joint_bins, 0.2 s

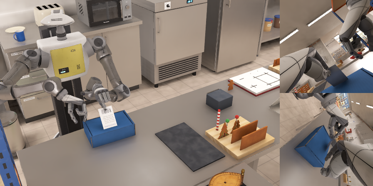R joints 68 57 -54 110 71 -57 -22, 722 -144 980, 51 -10 -86, 18 98 -1, 14, tips 15 29 134, 16 72 136, 7 47 80, -11 44 71. L joints 40 12 -41 106 -34 -67 58, 717 3 998, 80 -7 -60, -60 2 -80, 0, tips 17 -44 133, 19 -55 135, 7 -49 68, -11 -47 60. Torso joints 619. Base. Camera 2047 -480 1897, -77 40 -50, 49 87 -4

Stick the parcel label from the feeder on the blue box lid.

137 112 126 105 149 120 123 36 128 128 128 128 128 128 128 128 128 128 128 128 117 127 124 130 118 132 132 1 127 128 128 128 128 128 128 128 128 128 128 128 128 128 128 128
